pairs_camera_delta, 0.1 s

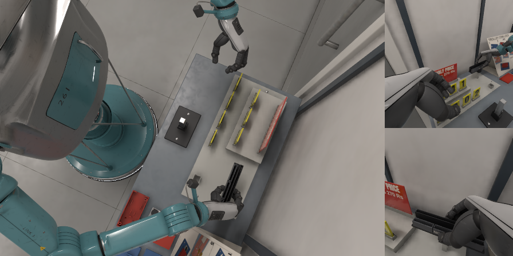R 107 185 1150, 24 -38 89, 91 41 -7, 22, tips 14 27 124, 22 62 126, 4 64 125. L 85 -179 1108, -33 60 72, -83 -55 8, 29, tips 15 -25 124, 21 -69 125, 4 -69 125. Base. Camera 2100, 1 -16 -99

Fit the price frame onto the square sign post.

R: position x=-12 y=-25 z=-39 rotation rx=+0.1 ry=+0.0 rz=-0.1 grip=-15 thumb thumb_x=+2 thumb_y=+15 thumb_z=-4 index index_x=-1 index_y=-11 index_z=-4 middle middle_x=+0 middle_y=-5 middle_z=-2 | L: position x=+0 y=+0 z=+0 grip=+1 thumb thumb_x=+0 thumb_y=+0 thumb_z=+0 index index_x=+0 index_y=+0 index_z=+0 middle middle_x=+0 middle_y=+1 middle_z=+0 | base forward=+0 left=+0 turn_left=+0.0
